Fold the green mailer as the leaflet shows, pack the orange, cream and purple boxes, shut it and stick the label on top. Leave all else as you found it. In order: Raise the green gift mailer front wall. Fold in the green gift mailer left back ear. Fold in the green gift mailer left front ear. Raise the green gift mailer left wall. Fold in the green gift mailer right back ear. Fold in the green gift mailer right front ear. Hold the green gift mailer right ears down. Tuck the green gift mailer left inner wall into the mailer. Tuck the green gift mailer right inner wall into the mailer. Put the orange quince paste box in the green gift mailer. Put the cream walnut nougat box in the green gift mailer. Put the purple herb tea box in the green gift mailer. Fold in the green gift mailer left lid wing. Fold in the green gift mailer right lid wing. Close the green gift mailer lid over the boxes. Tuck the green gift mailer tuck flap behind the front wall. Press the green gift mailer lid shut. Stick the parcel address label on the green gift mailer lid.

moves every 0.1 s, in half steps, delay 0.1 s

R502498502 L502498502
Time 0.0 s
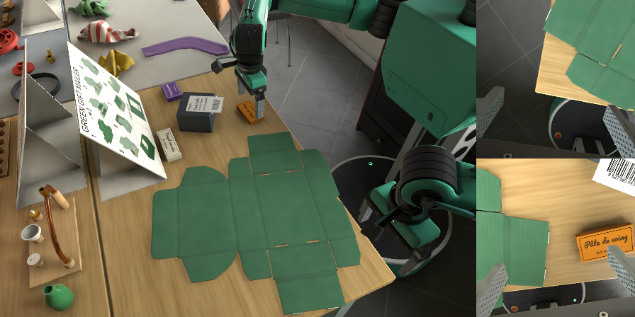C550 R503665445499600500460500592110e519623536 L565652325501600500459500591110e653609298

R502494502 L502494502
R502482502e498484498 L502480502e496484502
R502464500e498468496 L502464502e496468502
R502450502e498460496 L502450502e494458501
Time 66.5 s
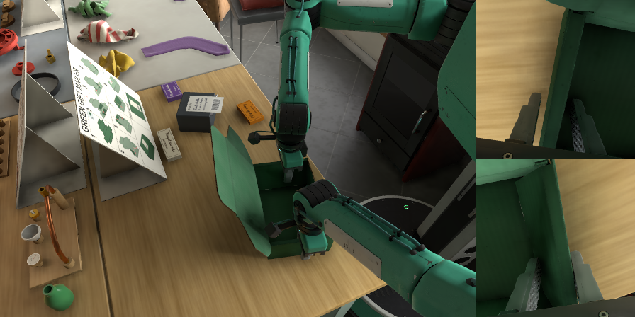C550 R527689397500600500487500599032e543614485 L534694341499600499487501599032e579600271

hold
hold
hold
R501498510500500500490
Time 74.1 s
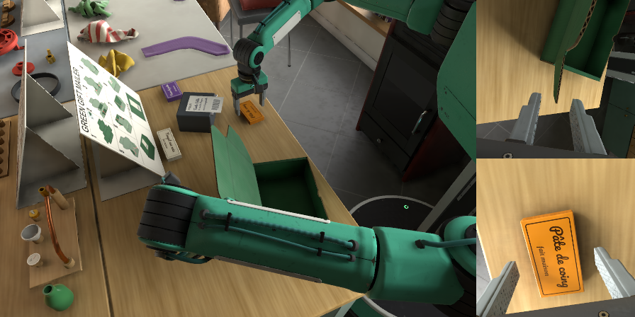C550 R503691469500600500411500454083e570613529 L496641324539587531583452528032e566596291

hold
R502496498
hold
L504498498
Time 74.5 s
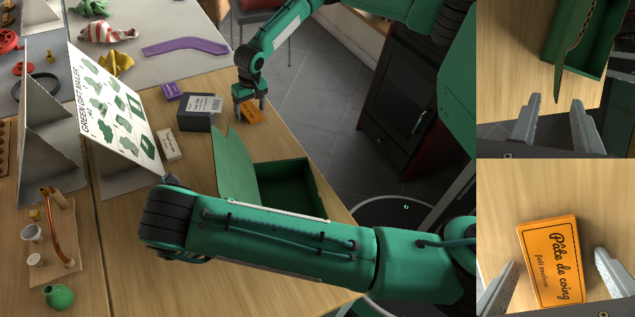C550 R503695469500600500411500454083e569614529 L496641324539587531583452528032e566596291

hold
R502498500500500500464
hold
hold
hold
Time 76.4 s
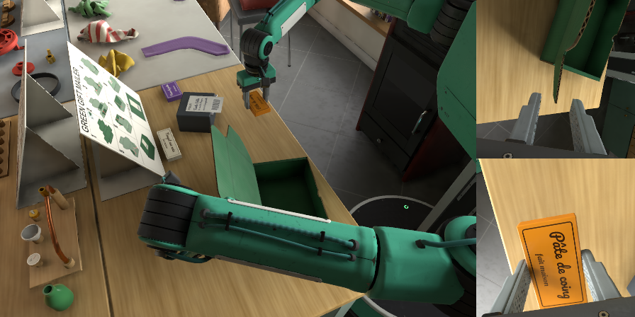C550 R510677459500600501408500461054e570609530 L496640324539587530583452528032e566596291

R577440380500520500500e457474453
R570448369500520500500
R555460359500518498500
R537480347500514498500e420490385
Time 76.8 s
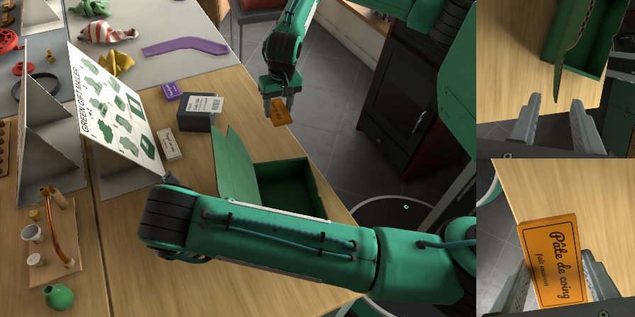C550 R524666434499600501403500475054e562603521 L496640324539587530583452528032e566596291

R521494343500512500500e422494369
R511504342498510500500e430502362
R507508344498508500500e441504355
R504512350498508502500
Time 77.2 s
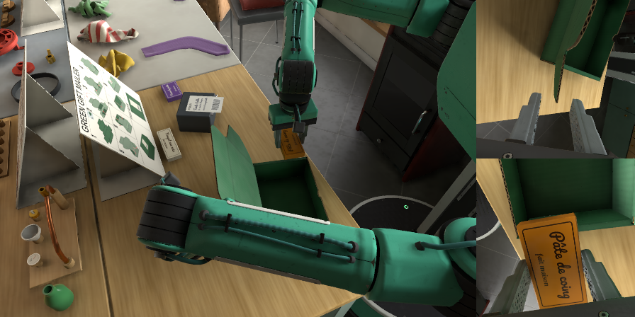C550 R528665401501600501401501483054e546601495 L496640324539587531583452528032e566596291

R501516357498506502500
R496534383498504502500
R491556415
R491578455e496542447
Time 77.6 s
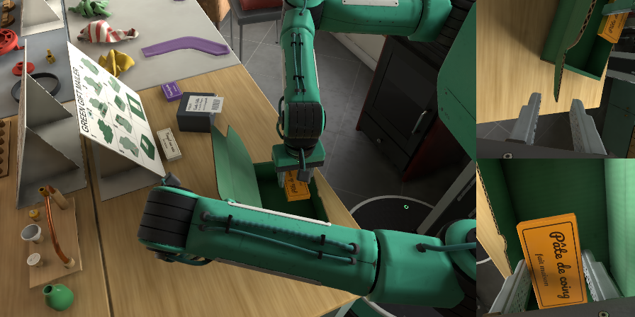C550 R528671373500600501401500487054e539605467 L496641323539587531583452528032e566597291

R493588487e499544474
R496582502
R498566504
R500546502
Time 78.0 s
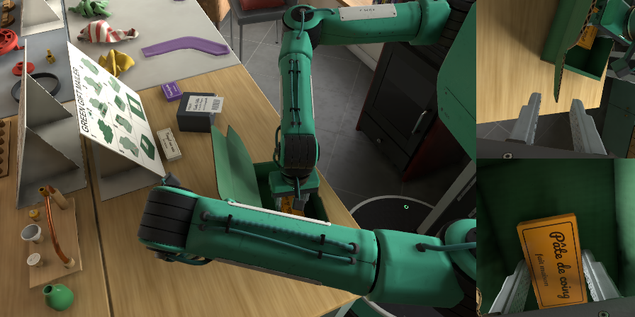C550 R526688369500600500401500487054e538613460 L496641323539587531583452528032e566597291

R502532502
R502516502
hold
hold
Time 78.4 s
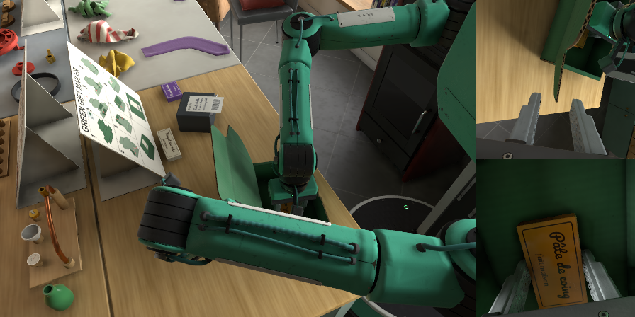C550 R526694370500600500401500487054e539618459 L496640323539587531583452528032e566597291

R502498502
R502500502500500500518
hold
hold
hold
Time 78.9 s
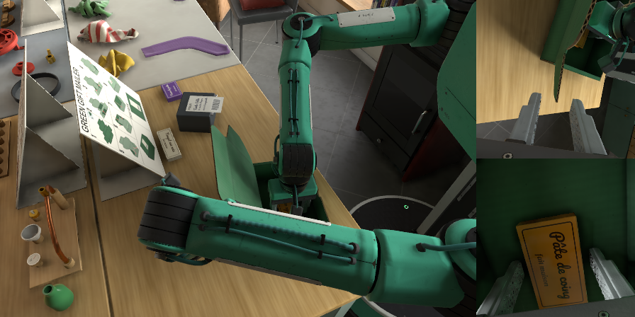C550 R526694370500600500401500487072e539618459 L496641323539587531583452528032e566597291

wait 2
R502494500
R502478500
R502458502
R506436503
R510418505e499454508 Le495502512
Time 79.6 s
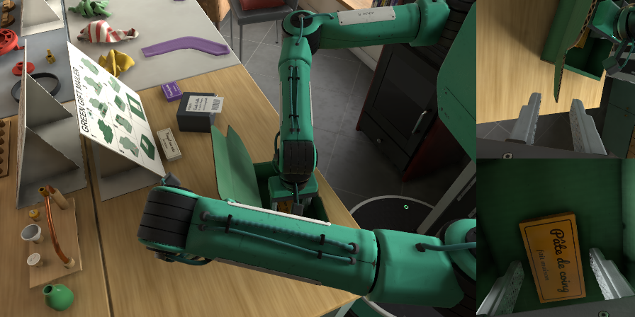C550 R526690370500600500401500487072e539616460 L496641323539587531583452528032e566597291

R512406521e500446522 Le495500512
R509404547e503450545
R499434588e511468586
R487466625500498500500e520484613
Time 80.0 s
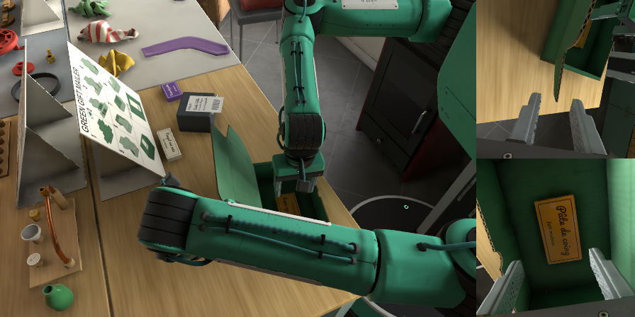C550 R528672374500600500401500487072e539606466 L496640323539587531583452528032e566596291

R482484649e532494632
R480486649500496498500e541492627
R476486648
R467488643
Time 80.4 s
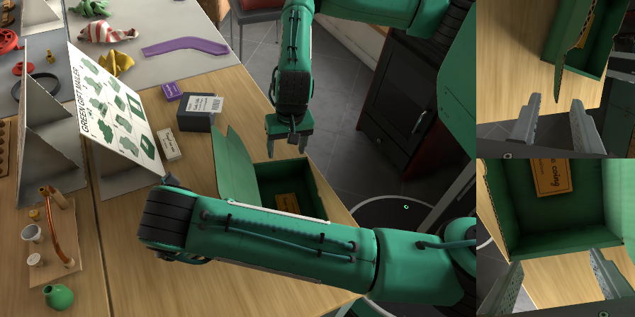C550 R524667402500600500401500485072e545602492 L496641324539587531583452528032e566596291

R444494631502498500500
R421502616502496500500e534504556
R401506600e519504528
R386510586500498500500e502510504
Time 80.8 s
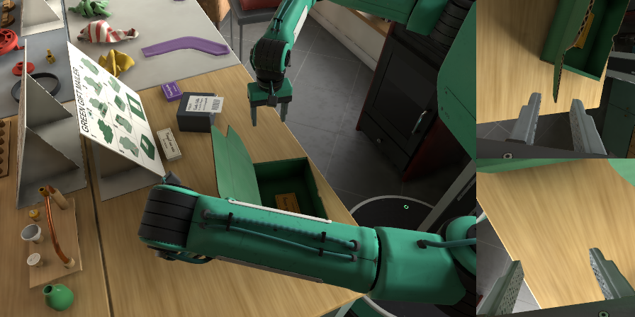C550 R513665430500600500401500483072e555603512 L496640324539587531583452528032e566596291

R379512578500498500500e488516485
R377514575502496502500e481510472
R384516570e472514459
R391510563500498502500e473514455
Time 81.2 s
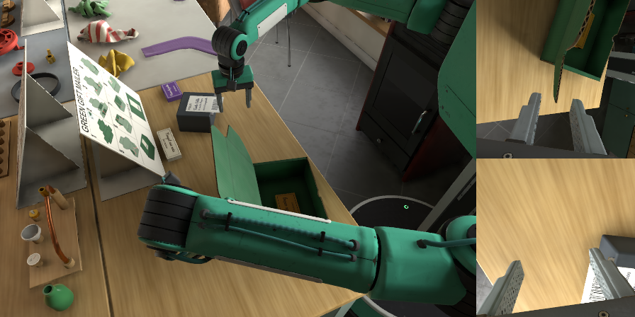C550 R488668448501600500402501481072e555605512 L496641324539587530583452528032e566596291

R408506552500498502500
R425506544
R446504530
R464504520
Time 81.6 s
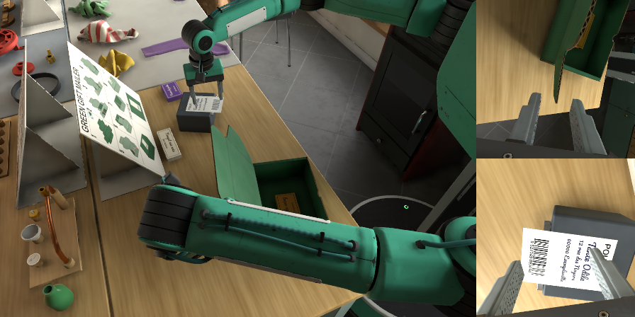C550 R468670460501600500402501480072e550607503 L496641324539587531583452528032e566596291

R483500508
R496498500
hold
hold
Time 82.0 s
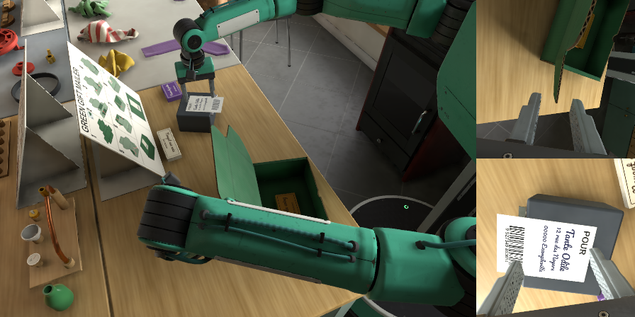C550 R462671463500600500402500480072e548608500 L496641324539587531583452528032e566596291

B501499501
B504492509
B512479523
B520465538
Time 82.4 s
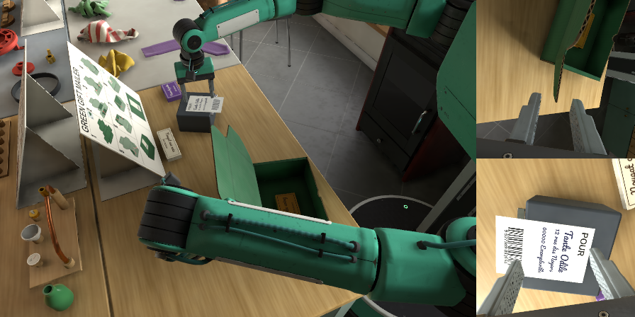C550 R461671461500600500402500479072e546608500 L496640323539587531583452529032e567596291

B525456547
B525455549
B523460544
B516472531
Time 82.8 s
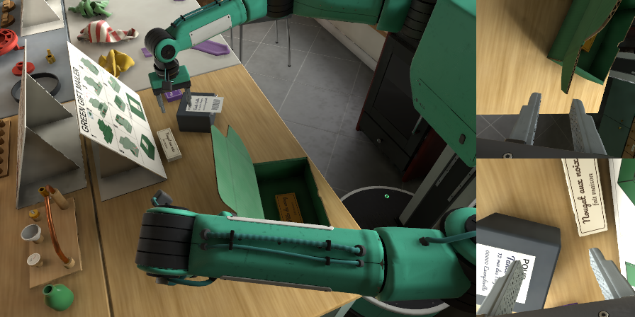C550 R442672450500600500406500467072e522608499 L494641318535587535579452539032e568596295

B508486516
hold
hold
hold
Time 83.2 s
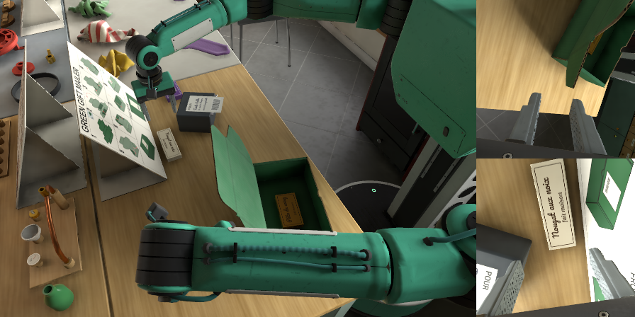C550 R435671444500600500408500461072e512608498 L494641314533587538576452544032e570596295

hold
hold
hold
hold
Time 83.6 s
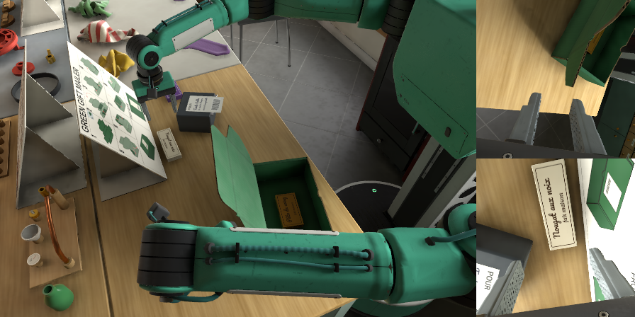C550 R435671444500600500408500461072e512608497 L494641315533587537576452544032e569596296

hold
hold
hold
R507516487
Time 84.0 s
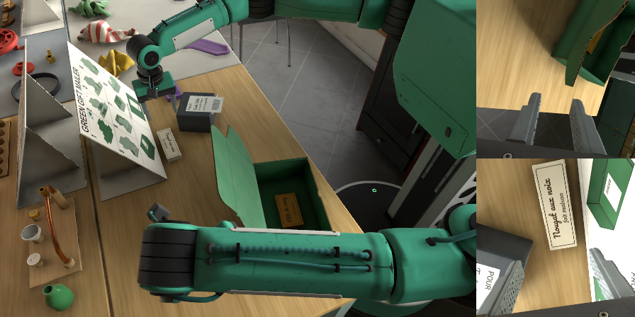C550 R435671444500600500408500461072e512608497 L494640314533587538576452544032e570596296

R513536473
R518556462
R519566456
R516568463
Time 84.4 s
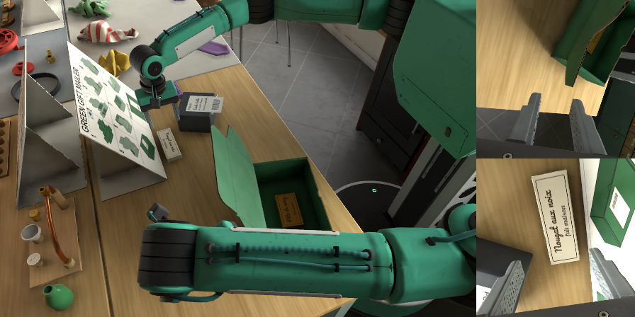C550 R437678439500600500408500461072e511612495 L494640314533587537576452544032e570596296

R511564477
R507552489e498526478
R506542497e500518482
R502520500
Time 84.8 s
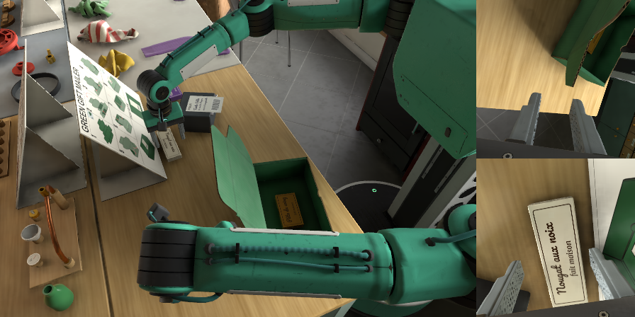C550 R439692434500600500408500461072e511618491 L494641314533587537576452544032e570596296

R502506500
hold
hold
R502496500500500500465
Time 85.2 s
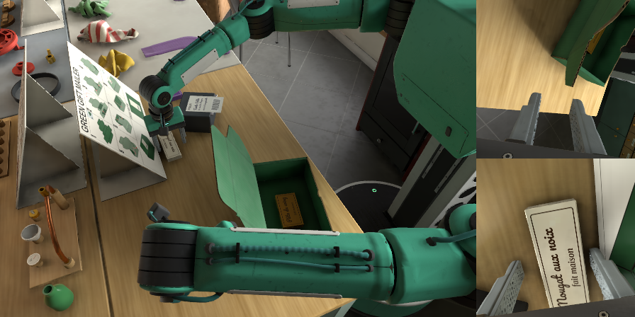C550 R439695434500600500408500461072e511619490 L494641314533587537576452544032e570596296

hold
hold
R504498500
hold
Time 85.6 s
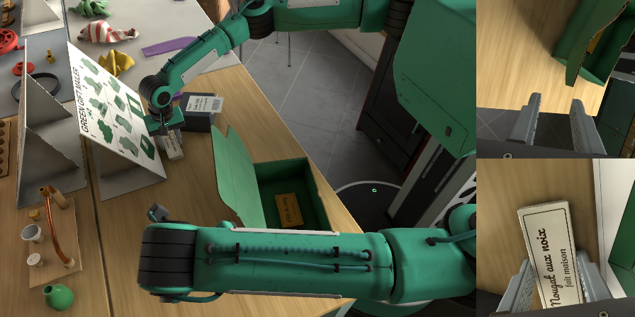C550 R439695434500600500408500461044e511619490 L494640314533587537576452544032e570596296

hold
R502498500500500500504
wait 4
R502478500
R502454500
R502426500
R506406501
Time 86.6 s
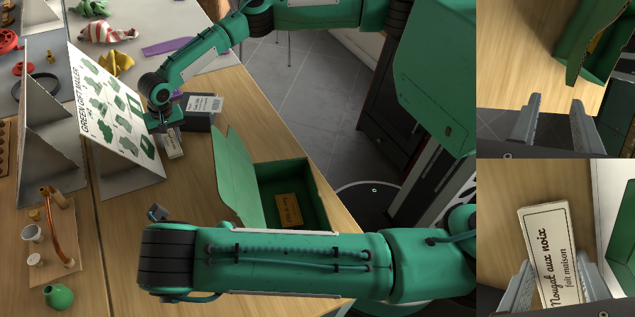C550 R439691434500600500408500461044e511618491 L494641314533587538576452544032e570596296

R518392500e502448516
R540394498500502500500
R587424499500504500500
R631464500500508498500e526482579
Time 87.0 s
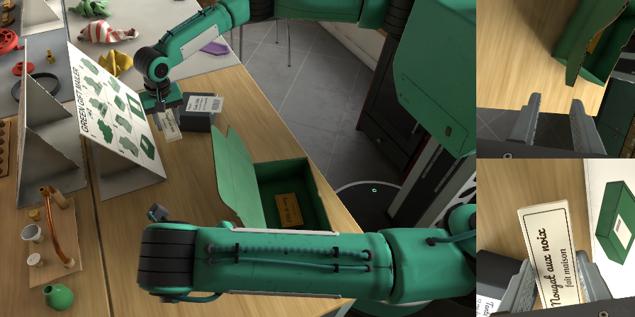C550 R442671434499600500408500462044e512607497 L494640314533587538576452544032e570596296

R655484501500510498500e531490584
R657490501500510498500e529492567
R657490499500508498500e526494555
R659494499500508498500e525496547
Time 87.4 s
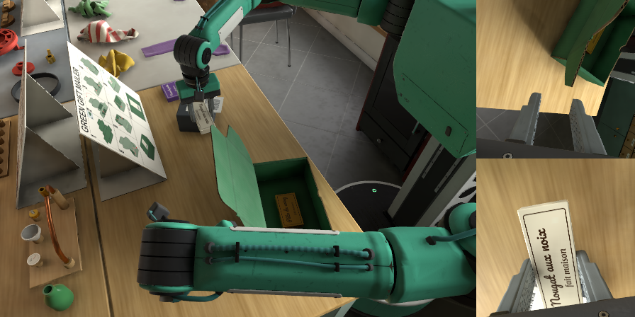C550 R471665434499600500405499468044e518604515 L494640315533587537576452544032e570596296

R657490497500510498500
R657492497500510496500
R655490482500510498500
R645494463500510498500e485496472
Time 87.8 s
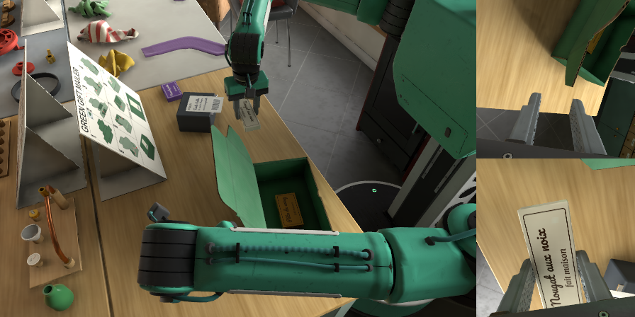C550 R504664433499600500403499474044e523603524 L494640314533587538576452544032e569596296

R611500419500510498500e456494419
R569504379500508498500e439492373
R536508351500506498500
R517510345500506500500
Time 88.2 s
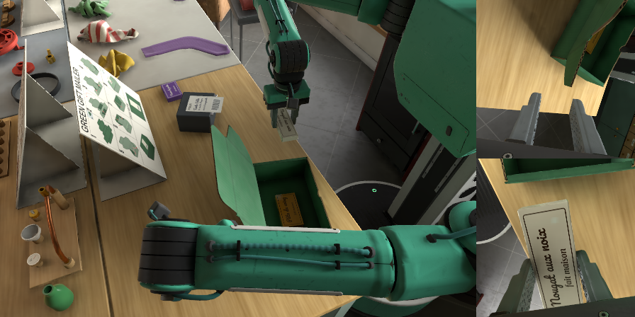C550 R526664419499600500402500481044e516601510 L494640315533587537576452544032e569596296

R509508344498506500500
R506512350498506500500e482508345
R500522367498506500500
R494536391498504502500
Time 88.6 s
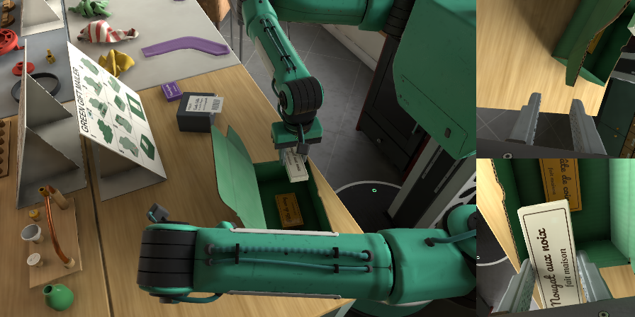C550 R529666387501600501401501485044e509603476 L494641314533587538576452544032e569596296

R491560431
R491582467
R495580491
R496564500e503538490
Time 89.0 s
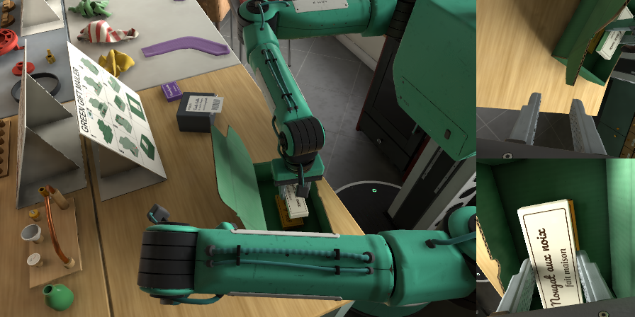C550 R527678370500600501401500487044e509610460 L494641314533587538576452544032e569597296

R500544502e503524494
R502532502e503518494
R502518502e500510500
hold
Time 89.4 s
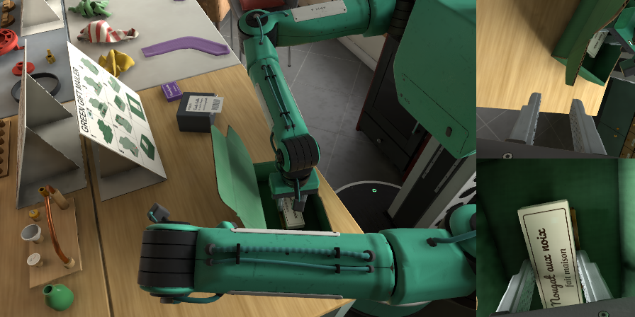C550 R527689370500600500401500487044e510616459 L494641314533587538576452544032e570596296

hold
hold
hold
hold
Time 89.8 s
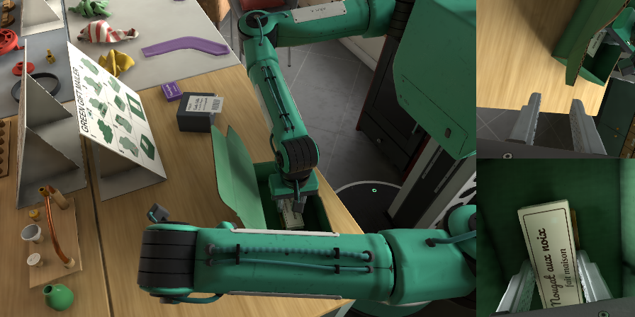C550 R527690370500600500401500487044e510616459 L494640314533587538576452544032e569596296

R502500502
hold
hold
hold
R500498502500500500518
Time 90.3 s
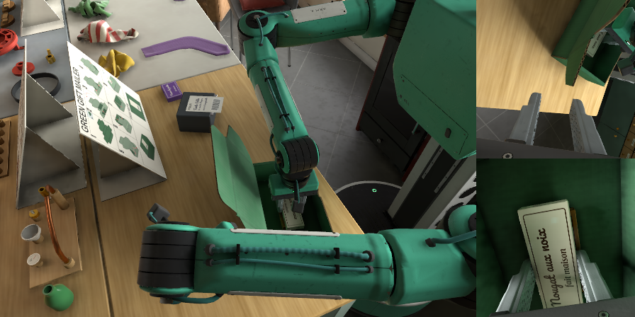C550 R527690370500600500401500487044e510616459 L494641314533587538576452544032e569596296

hold
R502498502
hold
R502498502
hold
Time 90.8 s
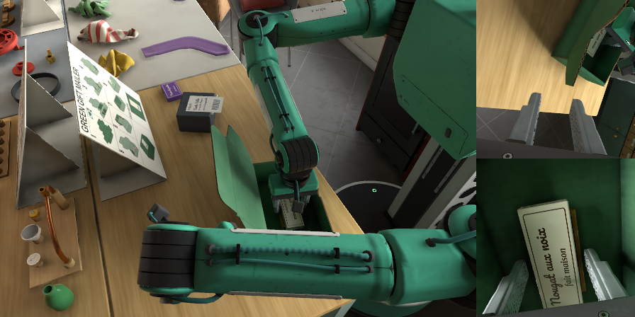C550 R527690370500600500401500487062e510616459 L494641314533587538576452544032e569596296

R502488502
R502470502
R504444502
R510422503
R511416525500498500500
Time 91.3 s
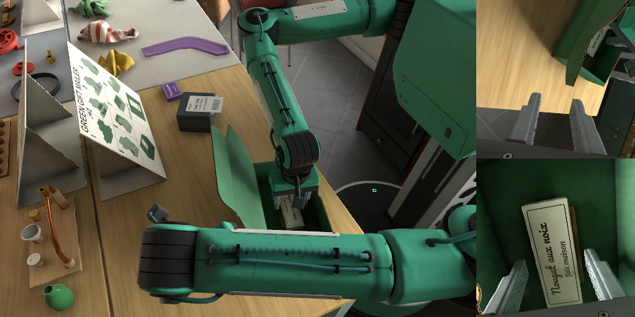C550 R527684370500600500401500487062e509613460 L494641314533587538576452544032e569596296

R505424567500496500500e495456566
R494444608500494500500e499466606 Le491504509
R485464637500492500500e505478637
R482484649500490498500e518494653
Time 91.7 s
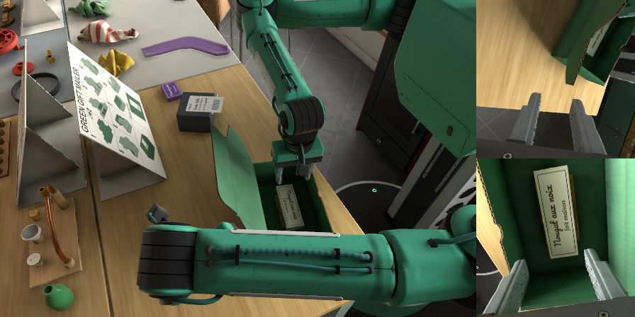C550 R527669382499600500401499484062e509604473 L494640314533587538576452544032e569595296

R478482652500490498500e529494658
R472488650502490498500e542502651
R460490647502492500500e555502647
R443498637502492500500e562506635
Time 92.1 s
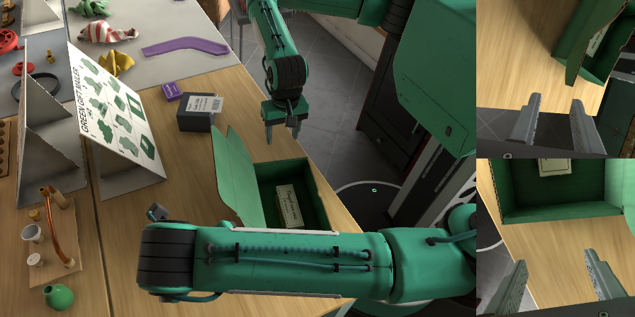C550 R522665413500600499403500477062e514602506 L494640314533587537576452544032e569596296

R420498624500492500500e562504611
R403504616500494500500e555510584
R394506605502494500500e542510559
R389508601502494500500e534508544
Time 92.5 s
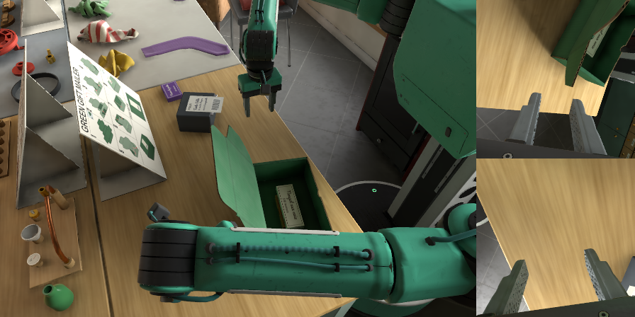C550 R506665440500600499404500472062e528604531 L494640315533587537576452544032e569596296

R389508599502494500500e525508531
R387506598e516508520
R387506600500496502500e509502509
R389508601500494502500
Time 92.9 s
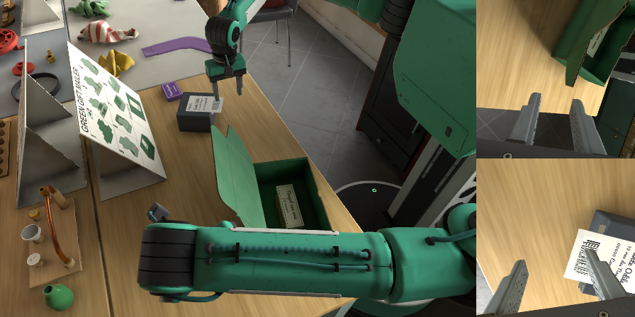C550 R483667461501600500405501468062e534605539 L494640314533587537576452544032e569596296

R389506599502494502500
R385504598502494502500
R387508597
R389508597502496502500e463506456
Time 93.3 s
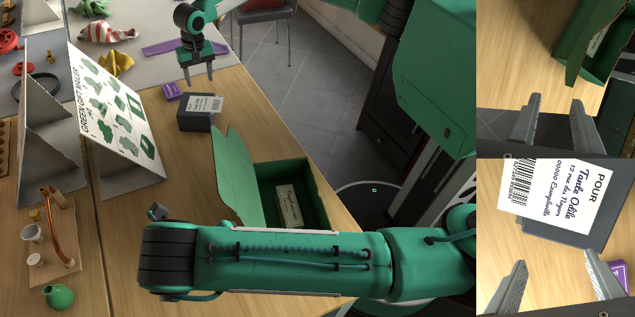C550 R459669482501600499407501464062e533606538 L494640315533587537576452544032e569597296

R396506591502494502500e456506445
R407504581e456506437
R423506566502496502500e453512431
R438502552e459510431
